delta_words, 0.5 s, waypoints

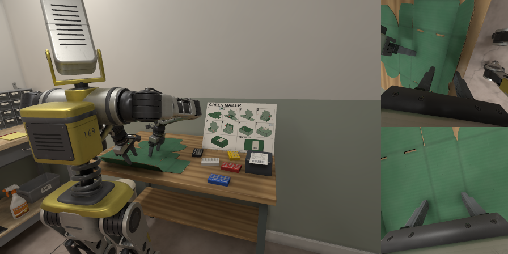R -244 502 1127, -30 95 12, 37 0 93, 79. L -318 447 939, 16 91 38, -34 41 -85, 46. Base. Camera 519, -1 30 95, 100 5 0

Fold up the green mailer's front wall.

R left 1 down 11 near 4 tipaway 0 open 1 L right 18 down 1 away 76 tipaway 1 close 1 B500500500
